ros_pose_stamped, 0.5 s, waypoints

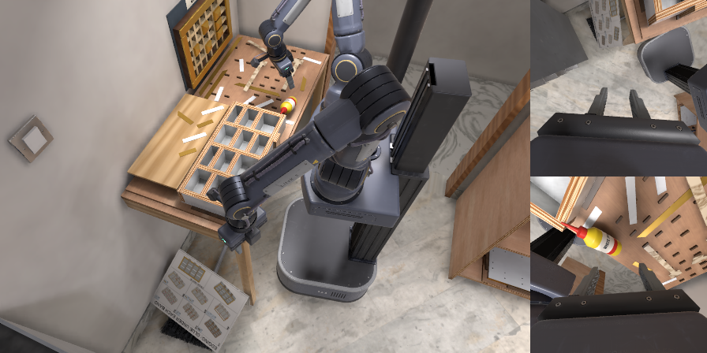R 282 -291 975, -24 -17 -96, 58 -81 0, 72. L 279 425 1052, 0 -1 -100, -58 -81 1, 40. Base. Camera 151 770 1879, 12 -55 -83, -98 -19 -2
right_pose: {position: {x: 0.2822, y: -0.2912, z: 0.9745}, orientation: {x: 0.941, y: 0.303, z: -0.143, w: 0.046}}
right_gripper: {position: 0.0725}
left_pose: {position: {x: 0.2793, y: 0.4247, z: 1.0517}, orientation: {x: 0.952, y: -0.307, z: 0.000, w: 0.004}}
left_gripper: {position: 0.0397}
base: {forward: 0.0000, left: 0.0000, turn_left: 0.000}

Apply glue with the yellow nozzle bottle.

right_pose: {position: {x: 0.2833, y: -0.2931, z: 0.9715}, orientation: {x: 0.994, y: 0.025, z: -0.102, w: 0.001}}
base: {forward: -0.0001, left: 0.0000, turn_left: 0.000}
